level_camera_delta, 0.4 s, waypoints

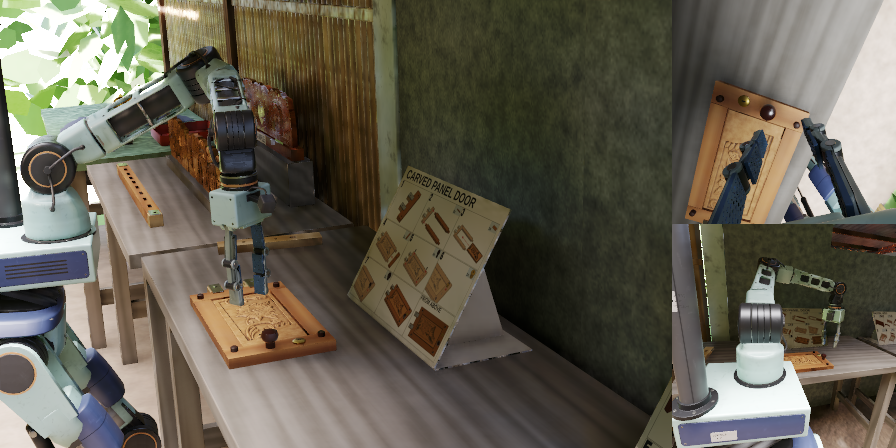R -182 546 1601, 1 100 0, -59 1 -81, 52. Base. Camera 686, -1 26 96, 100 5 0

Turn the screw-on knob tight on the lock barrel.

R485482495500500500500 B500500500
